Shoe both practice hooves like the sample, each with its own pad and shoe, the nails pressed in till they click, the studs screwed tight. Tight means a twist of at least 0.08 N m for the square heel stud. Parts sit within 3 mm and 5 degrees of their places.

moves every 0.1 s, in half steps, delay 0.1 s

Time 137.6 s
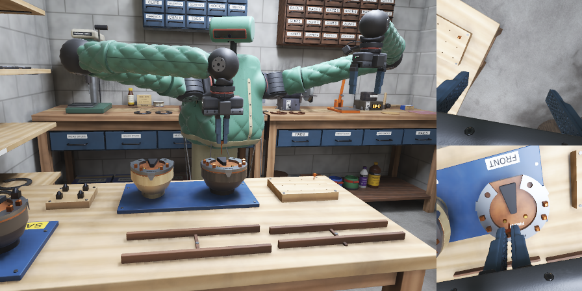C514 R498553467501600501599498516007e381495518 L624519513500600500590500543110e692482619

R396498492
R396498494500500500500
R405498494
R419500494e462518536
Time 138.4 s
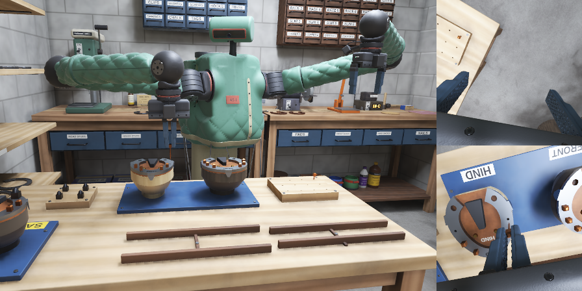C514 R466557464501600502599498516007e361507535 L624519513500600500590500543110e692482619

hold
hold
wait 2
R503496503
R506496505
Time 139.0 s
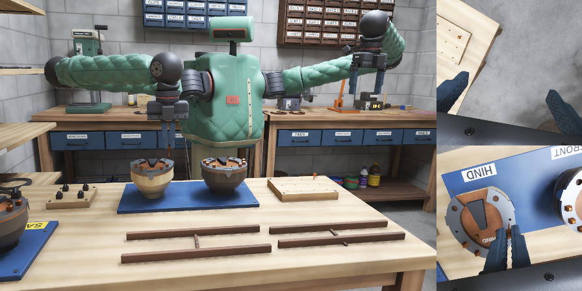C514 R466557464501600502599498516007e361507535 L624519513500600500590500543110e692482619

hold
hold
hold
R499502502
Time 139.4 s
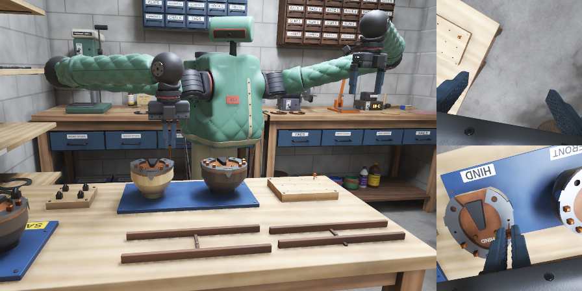C514 R467557464501600502599498516007e361507535 L624519513500600500590500543110e692482619

R499510502502500499500
R501514502
R501516504
R501522504
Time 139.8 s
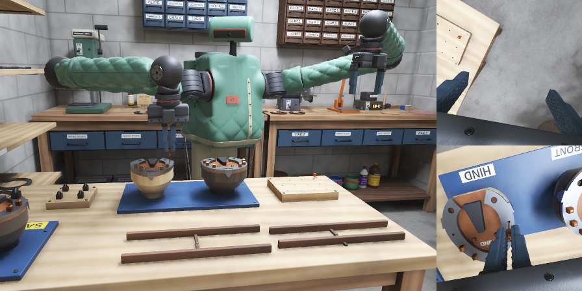C514 R466561464501600503599498516007e361508535 L624519513500600500590500543110e692482619

R501526502
R501528502
R501528502
R501526504
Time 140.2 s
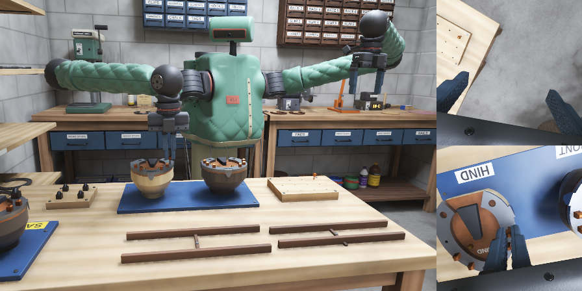C514 R466566464501600503599498516007e361509535 L624519514500600500590500543110e692482619

R501524502
R501516502
hold
hold
R501502504
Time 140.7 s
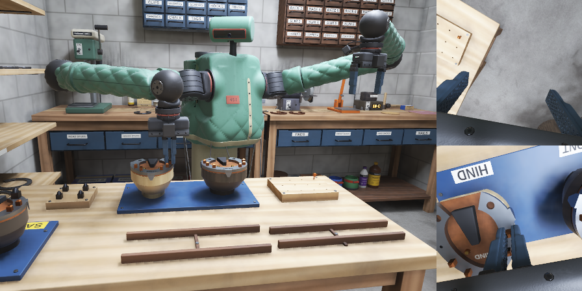C514 R466569464501600503599498516007e361510535 L624519513500600500590500543110e692482618

R501498504500500500511
R501496504
hold
hold
R501490504
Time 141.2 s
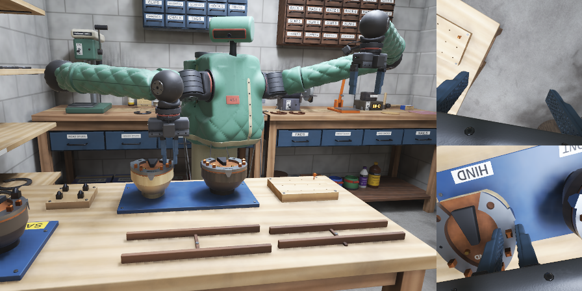C514 R467569464501600503599498516018e361510535 L624519513500600500590500543110e692482619

R503468503
R514448504e515480485
R548454515e532468468
R582470526500500500503e552462450
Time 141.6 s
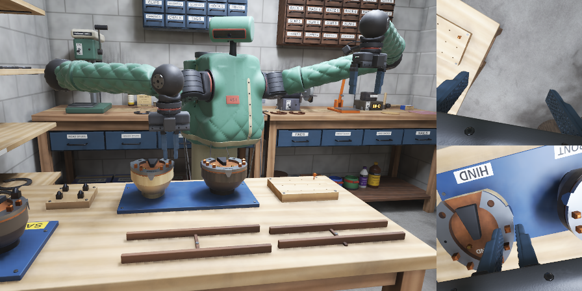C514 R469562465502600503599498516018e364506533 L624519513500600500590500543110e692482619

R603486531e564464440
R604494530498500501500e572470438
R607498532e579470436
R603498533e580468439
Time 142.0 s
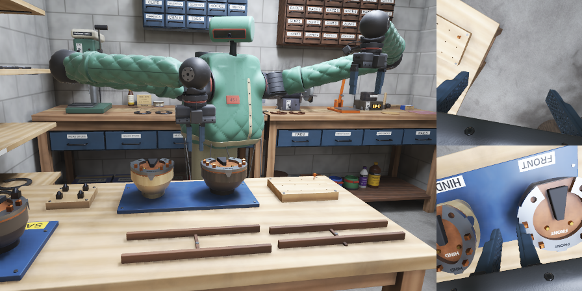C514 R490560471501600502599499516021e377499521 L624519513500600500590500543110e692482619

R603498533e587472440
R603498533e590472443
R607498534
R607498534498500501500
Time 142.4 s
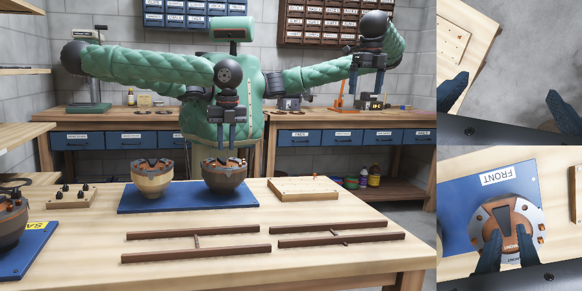C514 R513560477501600502599499516021e394493510 L624519513500600500590500543110e692482619

R603506531e600484448
R600514530e599488453
R603522531e608492454
R601526531e609496458
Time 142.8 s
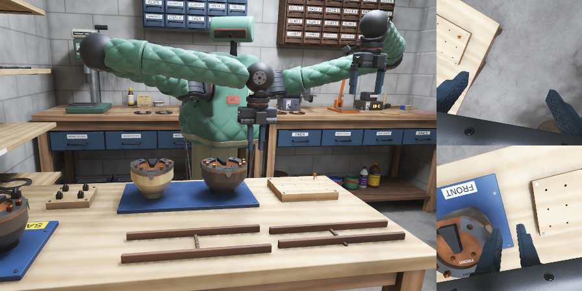C514 R536563483500600501599499516021e414489500 L624519513500600500590500543110e692482619

R599526532e610502462
R600526530498500501500e613506465
R602528529e616510469
R598528530e611512474
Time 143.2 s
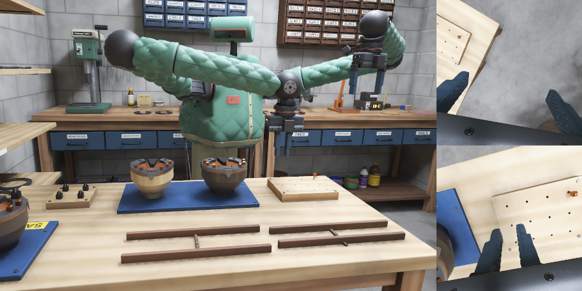C514 R558570489500600501599500516021e437488493 L624519513500600500590500543110e692482619

R594526529e607512480
R587526527498500499500
R567532522
R546538516
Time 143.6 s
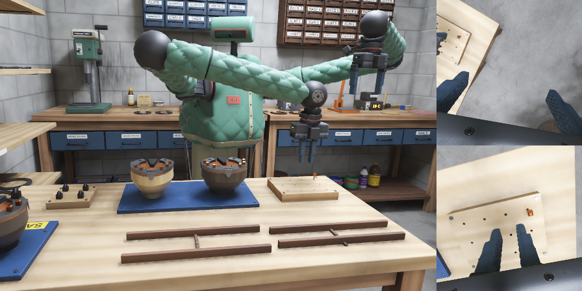C514 R578576495500600500599500516021e456490490 L624519514500600500590500543110e692482619

R524546510
R507544504
R500526500
hold
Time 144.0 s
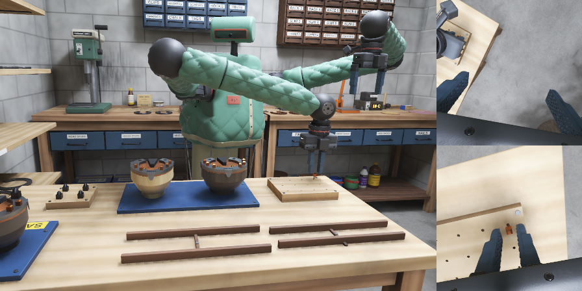C514 R583586496500600500599500516021e461495489 L624519514500600500590500543110e692482619

hold
hold
hold
hold
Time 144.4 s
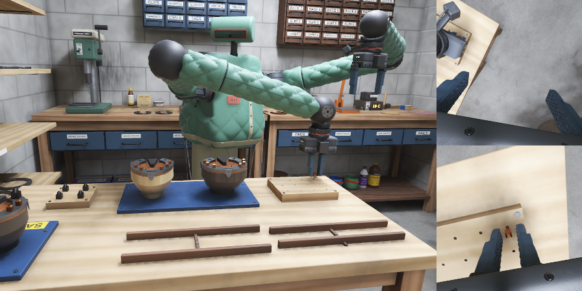C514 R583586496500600500599500516021e461495489 L624519514500600500590500543110e692482619

R496498499
R494498500
hold
hold
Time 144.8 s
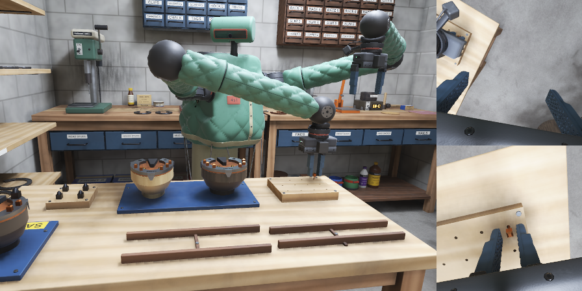C514 R582586496500600500599500516021e461495489 L624519514500600500590500543110e692482619

R498498501
hold
R498498501500500500478
hold
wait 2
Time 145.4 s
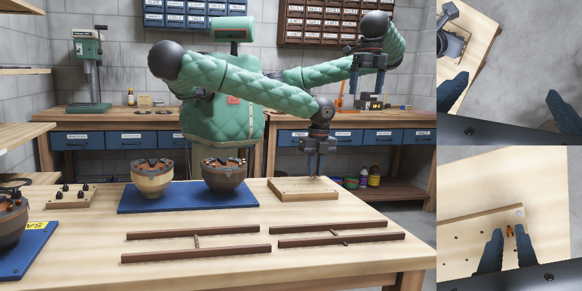C514 R582586496500600500599500516007e461495489 L624519514500600500590500543110e692482619

hold
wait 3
R499470502e507490502
R494440502e497476505
R478422496e477472507
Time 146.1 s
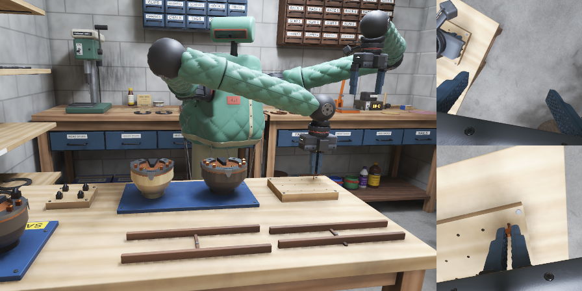C514 R582581496500600500599500516007e460491490 L624519513500600500590500543110e692482619

R455420490e457474508
R429436483e432484509
R406452477e410494511
R397466474500500500500e406502514
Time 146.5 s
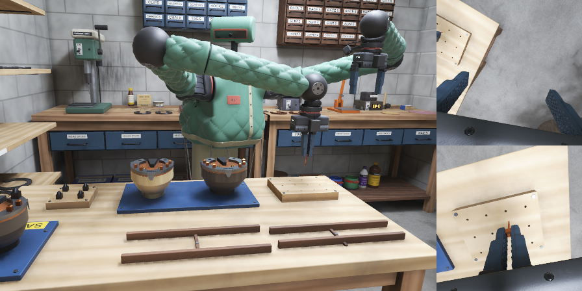C514 R568567492500600500599500516007e443486493 L624519514500600500590500543110e692482619

R399466473e407502518
R399466475498500501500e406508521
R400466477e407508525
R400466477e410508528
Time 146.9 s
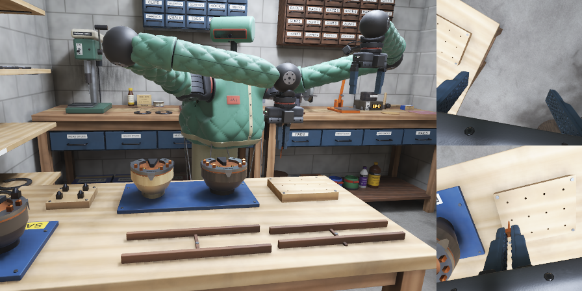C514 R546560487501600499599499516007e421486498 L624519514500600500590500543110e692482619

R399466475500500500500e411510532
R397470473e412514536
R397476475498500501500e417520536
R395484474498500501500e417528538
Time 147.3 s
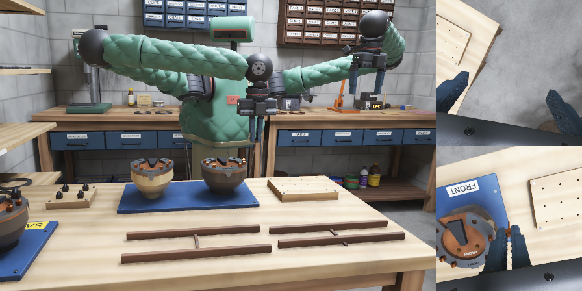C514 R524554481501600498599499516007e399488508 L624519513500600500590500543110e692482619

R395492474e420526542
R395496474
R400496477498500501500
R397498475
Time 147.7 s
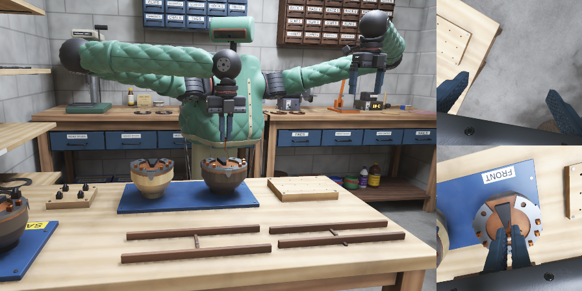C514 R501554475502600498599499516007e380495519 L624519513500600500590500543110e692482619

R399496475e440530544
R399496475498500501500e441526548
R397496475
R397498475
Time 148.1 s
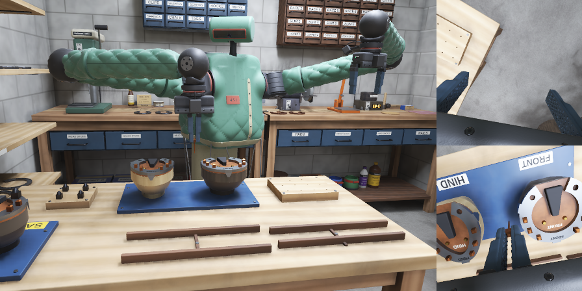C514 R478554469502600497599498516007e366503531 L624519513500600500590500543110e692482619

R395496474500500500500
R397498475
R400498477498500501500
R408498478
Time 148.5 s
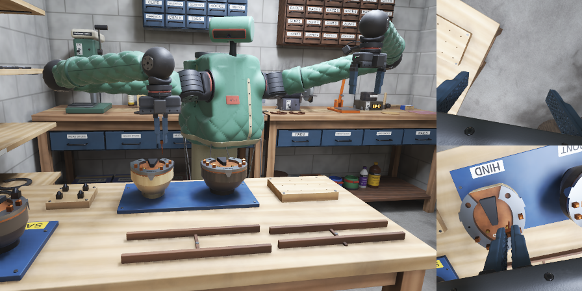C514 R455554463503600496599498516007e355512543 L624519513500600500590500543110e692483619

R420500481
R442510486498500501500
R464518492
R485512498
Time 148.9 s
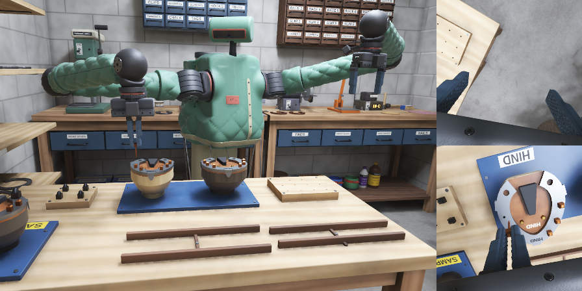C514 R442557460503600496599498516007e350516550 L624519513500600500590500543110e692483619

hold
hold
R501496504
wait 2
R501496504
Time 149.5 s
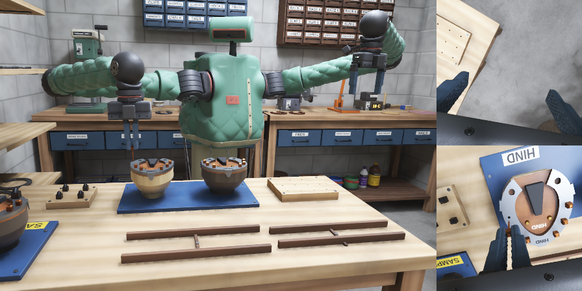C514 R441557460503600495599498516007e350517550 L624519513500600500590500543110e692483619

R504496505
hold
hold
hold
R501502502
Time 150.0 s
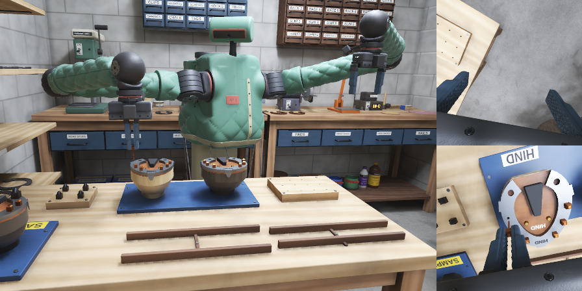C514 R441557460503600495599498516007e350517550 L624519513500600500590500543110e692483619

R501508502499500502500
R501514502
R501516504
R501520504
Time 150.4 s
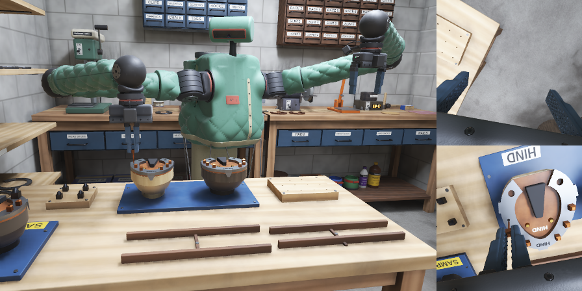C514 R441561460502600495599499516007e350517550 L624519513500600500590500543110e692483619

R501526502
R501528502
R501530502
R501526502
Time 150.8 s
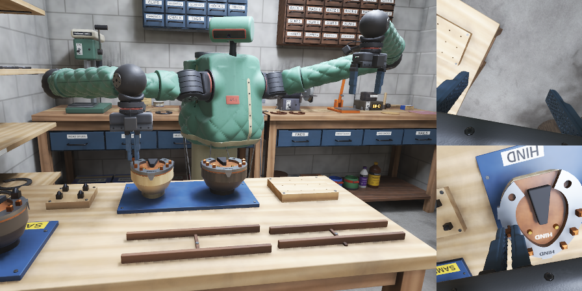C514 R441566460502600495599499516007e349518551 L624519514500600500590500543110e692483619

R501526502
hold
hold
R501502502
R501498502500500500511
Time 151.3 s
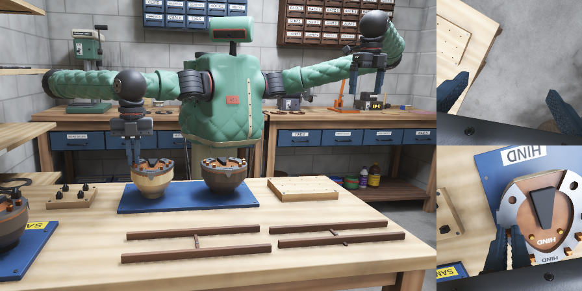C514 R441569460502600495599499516007e349518551 L624519513500600500590500543110e692483618

hold
hold
R499498504
R499494504500502500500
R497472503500504500500
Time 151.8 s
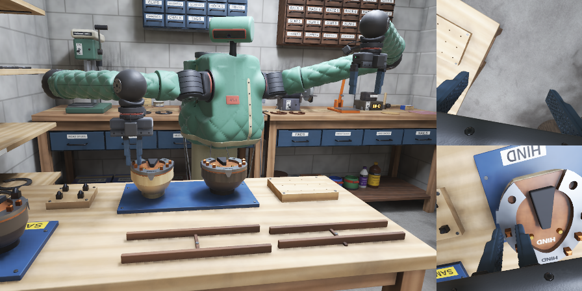C514 R441569460502600495599499516018e349518551 L624519513500600500590500543110e692483619

R492452500500510500500
R474454495500534500500
R454472492500560500511
R443490489501572498500
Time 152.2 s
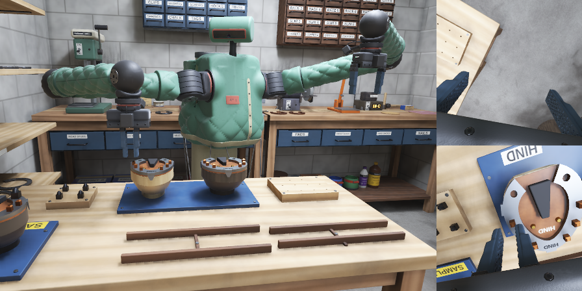C514 R437561459501600495600499498018e348519553 L624519513500600500590500543110e692483619

R440506488501576498500
R440522486502576499500
R442532487502576499500
R442542487502576499500
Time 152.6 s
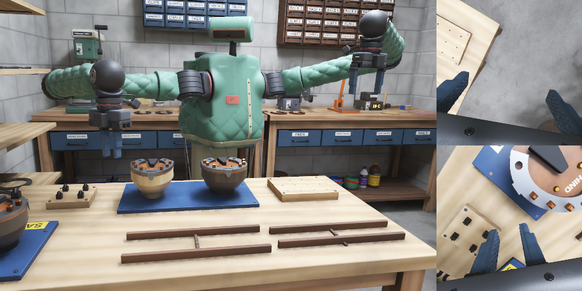C514 R424565456500600497583498445029e345521557 L624519513500600500590500543110e692483619

R443546489502576499500
R443548489502574499500
R445548491502572499500e497512505 Le497502488
R457554494502556499500
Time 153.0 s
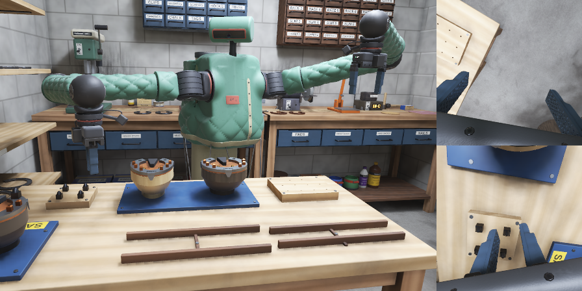C514 R412575453499600499541499409029e344523561 L624519513500600500590500543110e692483619

R463564494502548499500
R479560498500528500500
R496544501
R501522502
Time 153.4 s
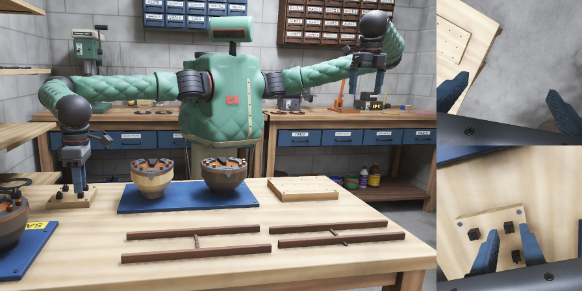C514 R406588452500600500515500401029e343525562 L624519513500600500590500543110e692482619

hold
hold
hold
hold
R501496504500500500470
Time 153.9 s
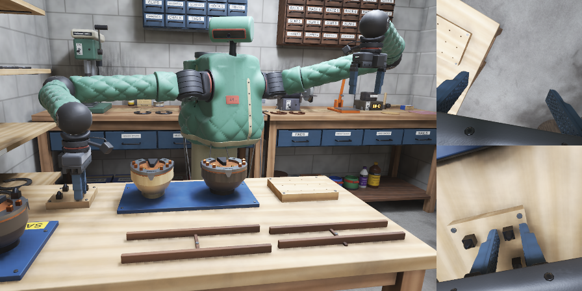C514 R406590451500600500516500401029e343525562 L624519513500600500590500543110e692482619

hold
hold
R501496502
hold
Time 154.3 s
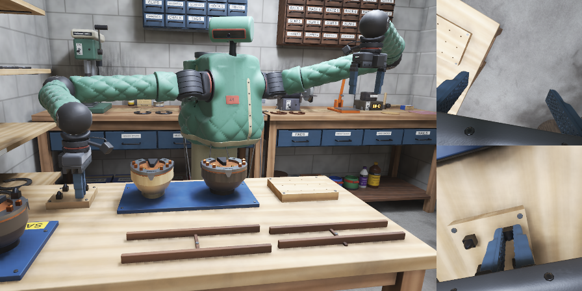C514 R406590452500600500516500401013e343525562 L624519513500600500590500543110e692482619

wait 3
R501470504
R506442505500494500500
R525426514500472500500
R545422525500448500500
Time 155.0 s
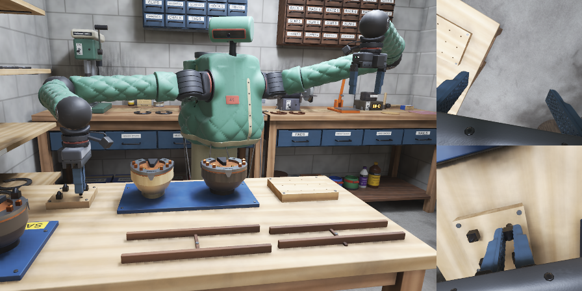C514 R407583452500600500520500402013e343524562 L624519513500600500590500543110e692482619

R557430533500430500500
R564436536502420499500
R567442537502418499500
R567444537500418500500
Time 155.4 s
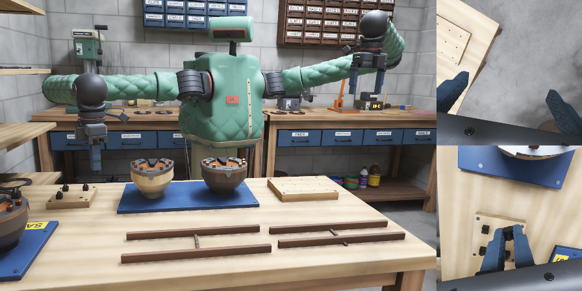C514 R419569458500600500567500426013e344522560 L624519513500600500590500543110e692482619

R567452539500416500500
R567466537502418499500
R567482537502420499500
R560494535500424500500
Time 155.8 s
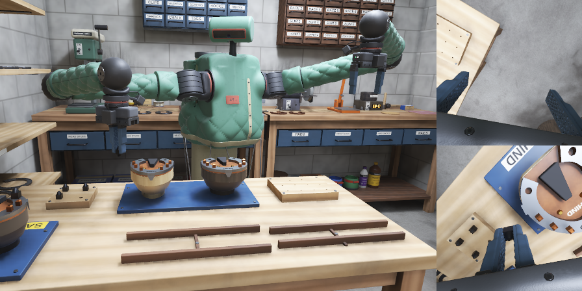C514 R434560466500600500598500480013e346520556 L624519513500600500590500543110e692482619

R548504530500440500500
R535510521502458499500
R518506512501478498500
hold
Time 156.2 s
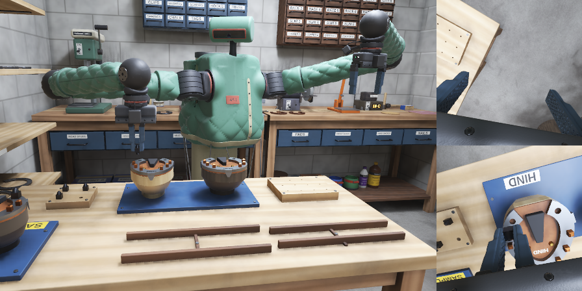C514 R443562471500600501598500520013e348519553 L624519513500600500590500543110e692482619

hold
hold
R501504502498500501500
R501512502
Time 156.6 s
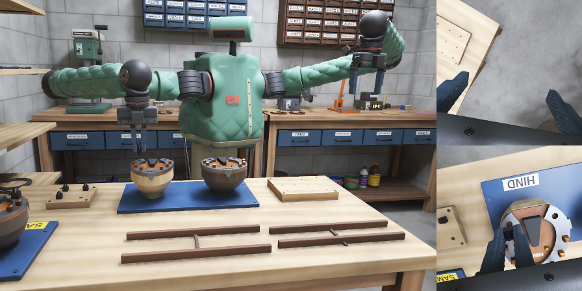C514 R443563471500600500598500521013e348519554 L624519513500600500590500543110e692482619

R501514504
R501510504
R501506502
R501504502
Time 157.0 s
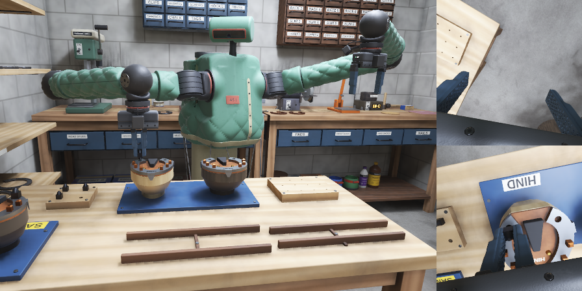C514 R443566471500600500598500521013e347520554 L624519513500600500590500543110e692482619

R501502502
R501500504
R501498502
R501500502
hold
